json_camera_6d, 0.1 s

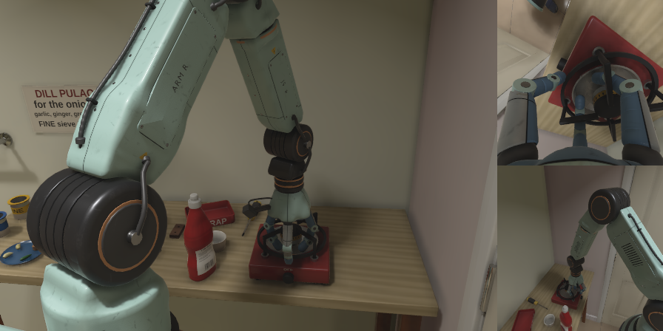R 90 182 899, 5 92 39, 17 -39 90, 43, tips 0 -33 146, 25 14 146, -24 14 146. Base. Camera 598, -5 -92 -40
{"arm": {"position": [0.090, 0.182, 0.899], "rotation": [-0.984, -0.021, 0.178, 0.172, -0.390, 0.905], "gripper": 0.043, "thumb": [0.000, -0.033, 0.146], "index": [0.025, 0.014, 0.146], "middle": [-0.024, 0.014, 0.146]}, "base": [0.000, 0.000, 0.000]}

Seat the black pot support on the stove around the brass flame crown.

{"arm": {"position": [0.090, 0.182, 0.899], "rotation": [-0.984, -0.021, 0.178, 0.172, -0.390, 0.905], "gripper": 0.029, "thumb": [0.000, -0.030, 0.145], "index": [0.023, 0.012, 0.145], "middle": [-0.022, 0.012, 0.145]}, "base": [0.000, 0.000, 0.000]}
